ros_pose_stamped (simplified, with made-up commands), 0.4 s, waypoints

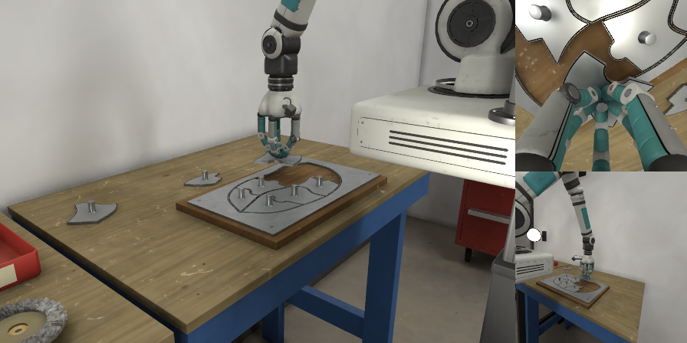R 491 -18 86, 1 0 -100, 100 -2 1, 9, tips 0 -12 146, 13 -4 147, 8 11 147, -7 10 147, -11 -4 147. Base. Camera -162 757 380, 65 -69 -32, -73 -68 -1
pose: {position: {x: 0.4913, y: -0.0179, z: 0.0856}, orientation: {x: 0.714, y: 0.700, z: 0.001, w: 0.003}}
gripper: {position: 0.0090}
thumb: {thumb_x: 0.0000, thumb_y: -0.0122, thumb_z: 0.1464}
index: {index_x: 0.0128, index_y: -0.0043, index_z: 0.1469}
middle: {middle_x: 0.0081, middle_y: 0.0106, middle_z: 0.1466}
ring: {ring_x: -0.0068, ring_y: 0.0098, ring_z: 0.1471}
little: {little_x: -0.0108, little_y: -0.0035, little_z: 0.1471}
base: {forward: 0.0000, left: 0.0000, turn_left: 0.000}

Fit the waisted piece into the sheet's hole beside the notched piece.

pose: {position: {x: 0.4689, y: -0.0079, z: 0.0652}, orientation: {x: 0.814, y: 0.580, z: 0.000, w: 0.001}}
gripper: {position: 0.0000}
thumb: {thumb_x: 0.0000, thumb_y: -0.0028, thumb_z: 0.1414}
index: {index_x: 0.0008, index_y: 0.0007, index_z: 0.1399}
middle: {middle_x: 0.0001, middle_y: 0.0007, middle_z: 0.1396}
ring: {ring_x: 0.0022, ring_y: -0.0032, ring_z: 0.1381}
little: {little_x: 0.0024, little_y: 0.0004, little_z: 0.1391}
base: {forward: 0.0000, left: -0.0002, turn_left: 0.000}
